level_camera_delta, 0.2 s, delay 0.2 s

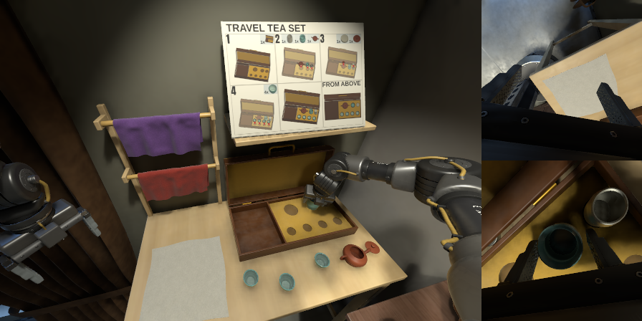R 331 626 554, 9 93 36, 97 0 -26, 68. L -405 420 219, -1 100 0, 45 0 89, 110. Base. Head -14 35. Camera 681, 0 58 81, 100 0 0

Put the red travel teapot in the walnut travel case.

R495467480500500500500 L500500499
